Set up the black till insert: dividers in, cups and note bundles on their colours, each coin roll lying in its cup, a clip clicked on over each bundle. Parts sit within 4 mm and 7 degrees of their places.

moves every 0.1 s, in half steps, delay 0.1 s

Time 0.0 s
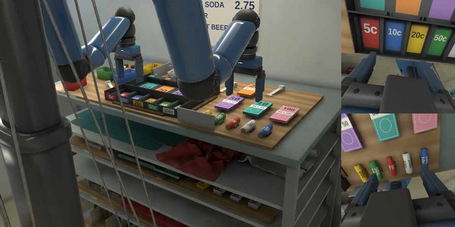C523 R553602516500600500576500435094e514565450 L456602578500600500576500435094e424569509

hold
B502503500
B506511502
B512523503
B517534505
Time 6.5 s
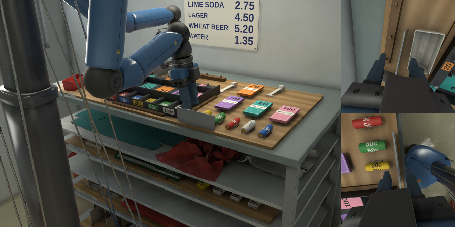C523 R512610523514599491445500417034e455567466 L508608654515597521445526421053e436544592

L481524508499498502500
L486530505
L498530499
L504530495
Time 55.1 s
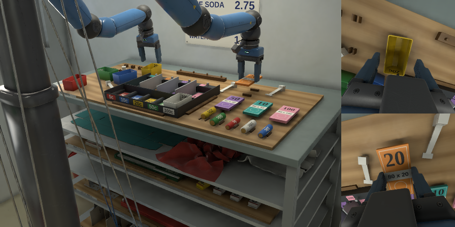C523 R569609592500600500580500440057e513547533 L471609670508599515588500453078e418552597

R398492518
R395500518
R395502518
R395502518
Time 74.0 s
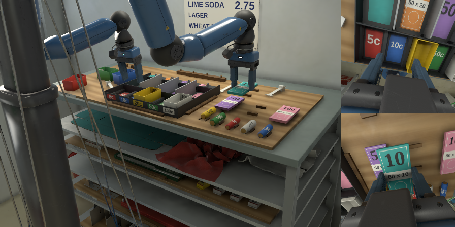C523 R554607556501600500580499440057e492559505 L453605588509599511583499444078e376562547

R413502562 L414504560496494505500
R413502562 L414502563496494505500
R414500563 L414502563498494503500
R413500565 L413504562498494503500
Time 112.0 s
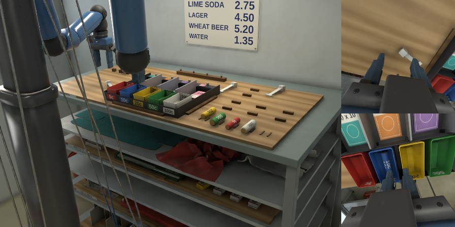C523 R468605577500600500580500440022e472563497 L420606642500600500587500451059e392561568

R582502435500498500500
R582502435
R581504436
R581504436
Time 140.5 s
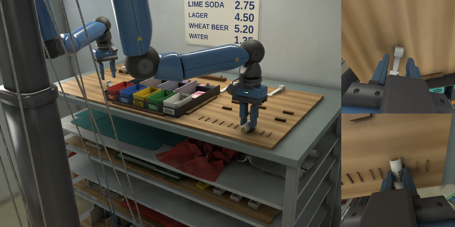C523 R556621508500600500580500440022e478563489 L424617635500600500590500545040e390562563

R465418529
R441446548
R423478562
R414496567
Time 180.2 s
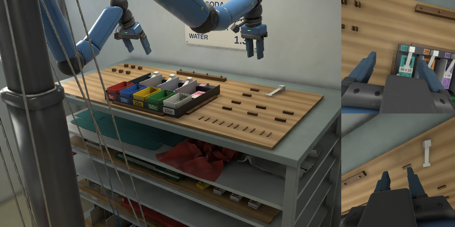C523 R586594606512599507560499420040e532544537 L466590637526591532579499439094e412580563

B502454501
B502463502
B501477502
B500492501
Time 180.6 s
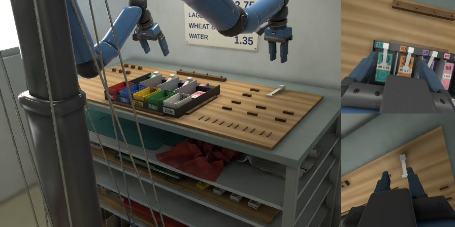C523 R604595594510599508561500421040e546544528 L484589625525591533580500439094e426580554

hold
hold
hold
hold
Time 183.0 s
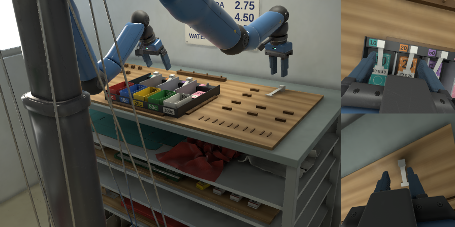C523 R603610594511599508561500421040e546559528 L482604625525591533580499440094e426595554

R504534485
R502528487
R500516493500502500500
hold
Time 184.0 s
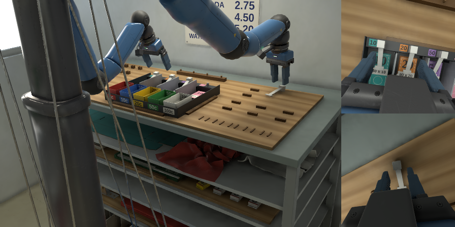C523 R604617591511599508560500420040e545561526 L483604625525591533580500440094e426595554

hold
hold
R506516505499500504500
R513530510498500506500
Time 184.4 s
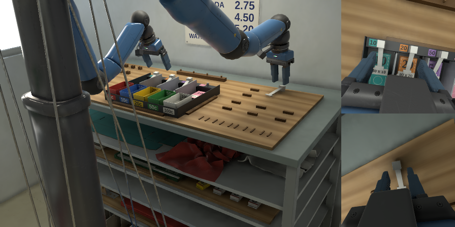C523 R604617591511599508560500420040e545561526 L483604625525591533580500440094e426595554

R511534508498500503500
R508532506
R503518502
hold
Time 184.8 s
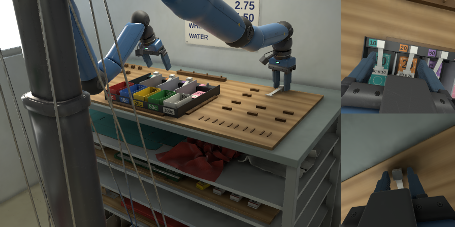C523 R606624593508599506560500420040e550552530 L483605625525591533580500440094e426595554

hold
hold
R500500500500500500460
hold
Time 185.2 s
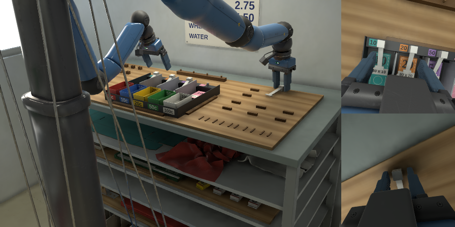C523 R606624593508599506560500420040e549552530 L483604625525591533580500440094e426595554

hold
hold
hold
hold
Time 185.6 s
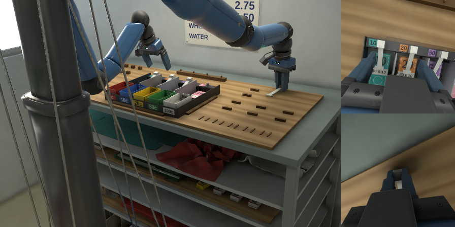C523 R606624593508599506560500420019e549552530 L483604625525591533580500440094e426595554

R500494500
R500470500
R497442500
R482422501
R459416501
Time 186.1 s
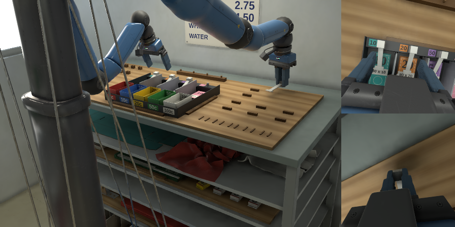C523 R606618593509599507560500420019e549554529 L483605625525591533580500440094e426595554

R429442504502494497500
R405472506508486493500
R392490506509486492500
R390496506508488493500
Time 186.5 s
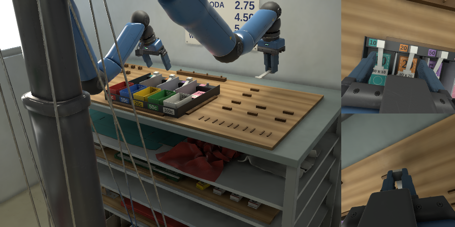C523 R592605594511599510564501423019e539566526 L483604625525591533580500440094e426595554

R390498506505488494500
R392498506505488494500
R391498508508488493500
R391496508508488493500
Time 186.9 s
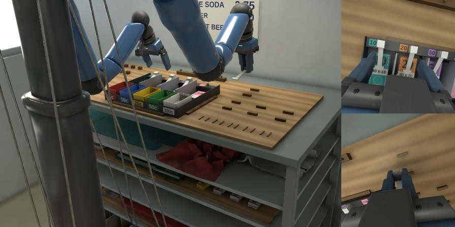C523 R565604596516597518571501430019e521580519 L483604625525591533580500440094e426595554

R392496506506488495500
R395498506506488495500
R407504507508488493500
R422512506506490495500
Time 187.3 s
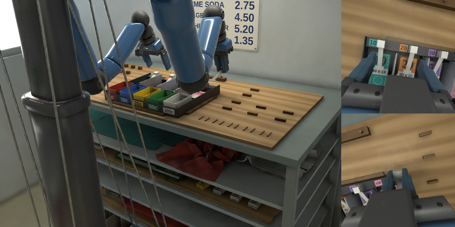C523 R545603597519595524577501436019e512585516 L483604625525591533580500440094e426595554

R450530502502494497500
R476542502
R492530501
R497510500
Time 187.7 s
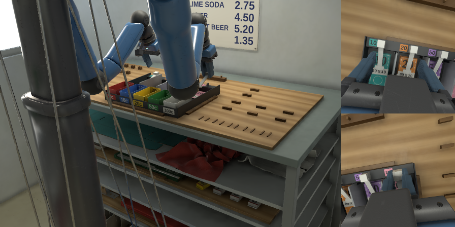C523 R533609598521594527580500440019e506588511 L482604625525591533580499440094e426595554

hold
hold
R500502500
R500506500
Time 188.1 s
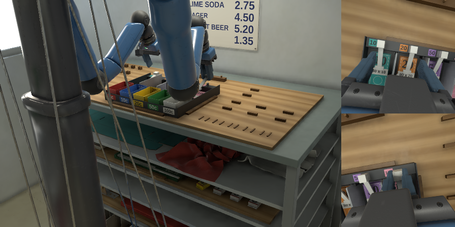C523 R532611598521594527580500440019e506588510 L482604625525591533580500440094e426595554

R500510500500498500500
R499510502
R499510502
R498510499
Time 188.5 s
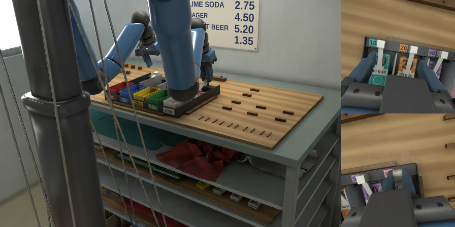C523 R532613598520594527580500440019e506588510 L483604625525591533580500440094e426595554

R498510499
R500510500
R500512500
R500512500
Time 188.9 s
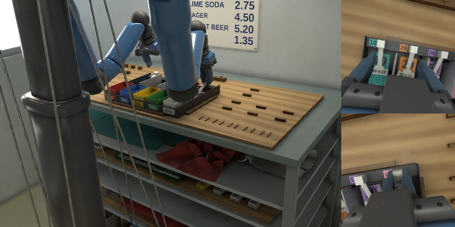C523 R532615598520594527580500441019e505589509 L483604625525591533580500440094e426595554

R500512500
R500510500
R500510500
R501514498
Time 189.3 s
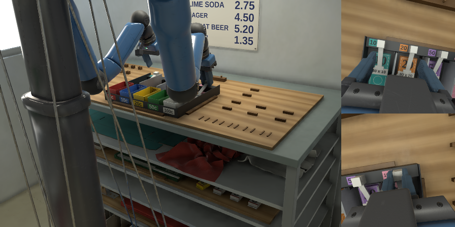C523 R532617598520594527580500440019e505589509 L483604625525591533580500440094e426595554

R501518498
R501524498
R501528498
R501532498
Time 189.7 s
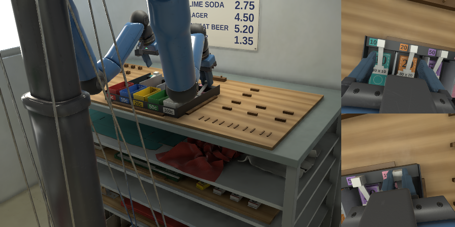C523 R532617598521594528580500440019e505589508 L482604625526591533580500440094e426594554

R501536498
R498540499
R498544499
R500550497
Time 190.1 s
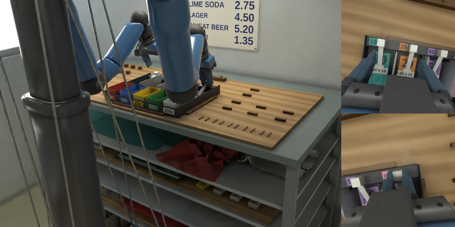C523 R532618598522593530580500440019e505589507 L482604624526591533580500439094e426594553

R504504505499500502500
hold
hold
hold
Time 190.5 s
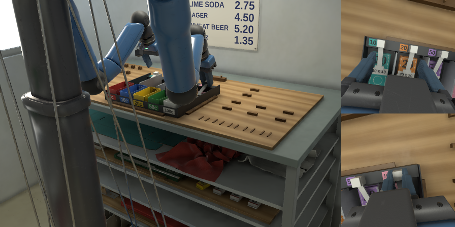C523 R532618598522593530580500440019e505590507 L483605625525591533580500440094e426595554

L500500500
hold
R502500504
R502496504
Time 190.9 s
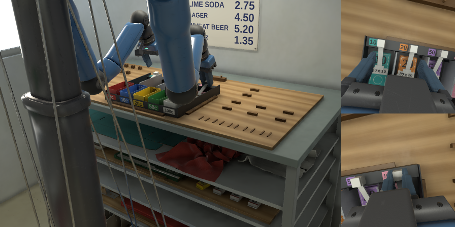C523 R532618598522593530580500440019e505590507 L482604625525591533580500440094e426595554

R502492504
hold
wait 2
R500500500500500500500
hold
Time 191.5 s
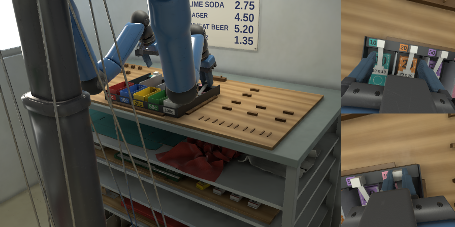C523 R532618598522593530580500440019e505590507 L483604625525591533580500440094e426595554

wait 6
R500500500500500500511
hold
hold
hold
hold
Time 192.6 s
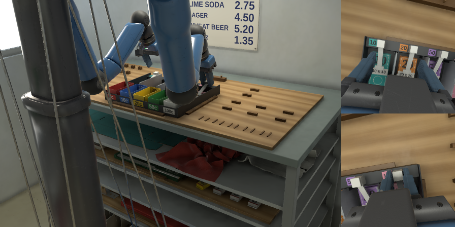C523 R532618598522593530580500440030e505590507 L483605625525591533580500440094e426595554

hold
R500492500 L496496502501500498500
R502462501 L479484514506498495500
R507434498 L461472528512494491500
R527428478501502498500 L444460540517492491500
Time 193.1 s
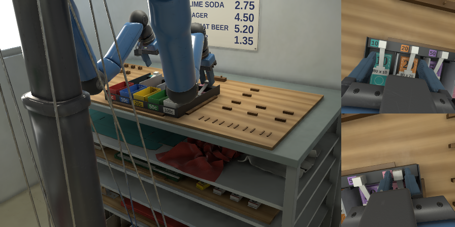C523 R533612599522593530580500440030e506589510 L480602628527589536580499440094e424595553

R547440455505502496540 L438454546518490489500
R563458440508502493540 L449460537516492489500
R573476430508504493540 L467474523510496493500
R576482427508504493540 L486488512507498498500
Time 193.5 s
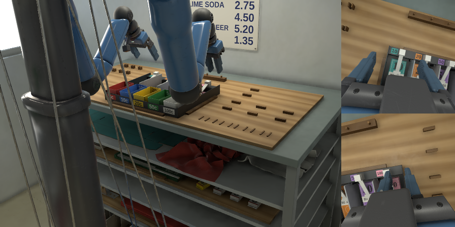C523 R542601590525591533580500439030e508590506 L469594636531583547584499445094e421595553

R576482427509504492540
R576482427509504492540
R575484429509504492535
R575482429509504492500
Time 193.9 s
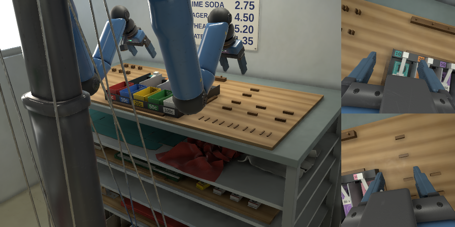C523 R561597572531587539578500437080e511594492 L467593637532581550584500446094e420596552

R572482429508504493500
R566484437508504493500
R556486447505504494500
R538490463504502495500
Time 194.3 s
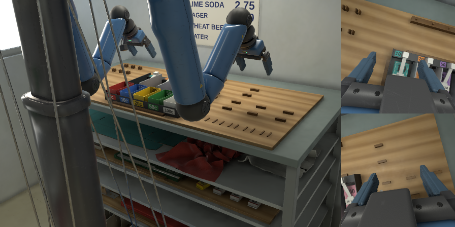C523 R574593559536583543576501435094e512595487 L467593637532581550584500446094e420596552

R520494480
hold
hold
R500500500
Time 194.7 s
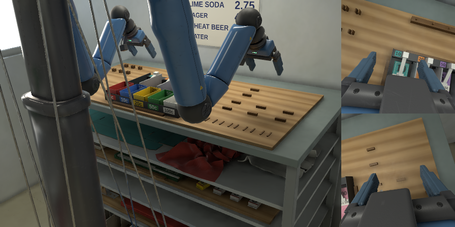C523 R580592553538581544576500435094e513595485 L467593637532581550584500446094e420596552

hold
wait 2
R499500502
hold
hold
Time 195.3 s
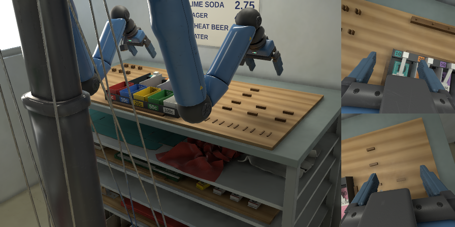C523 R580592553538581544576500435094e513595485 L467593637532581550584500446094e420596552

L496498502
L480498510
L458496518
L433496532
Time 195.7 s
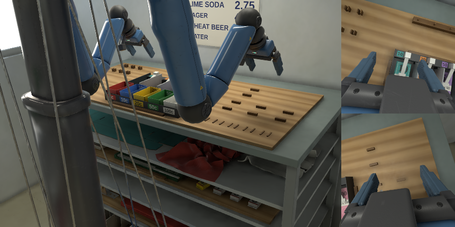C523 R580592553538581544576500435094e513595485 L462593639532581550584500446094e419596553

L414494543
L408494545
L408494545
L412494543
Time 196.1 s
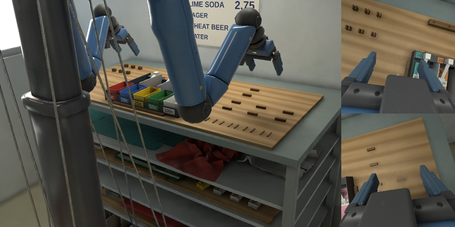C523 R579592554538581544576500435094e513595485 L443591649532581549584500445094e415594559

L420494539
L443494529
L467496517
L485498506
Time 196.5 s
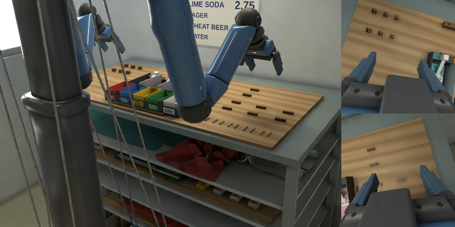C523 R579592554538581544576500435094e513595485 L430590656532581549584500446094e411593564

hold
hold
hold
L500500500
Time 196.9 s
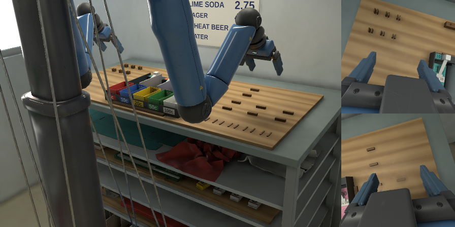C523 R580592553538581544576500435094e513595485 L429590656532581549584500446094e411593564

hold
hold
hold
hold
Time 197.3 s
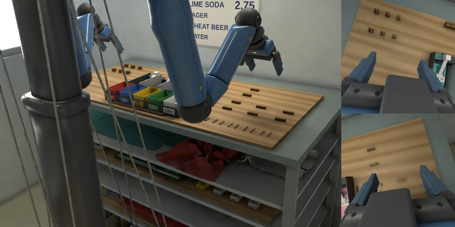C523 R580592553538581544576500435094e513595485 L429590656532581550584500446094e411593564

hold
hold
hold
hold
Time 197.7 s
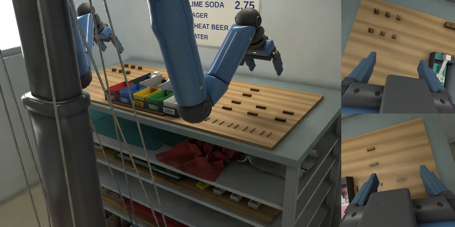C523 R580592553538581544576500435094e513595485 L429590656532581550584500446094e411593564

done
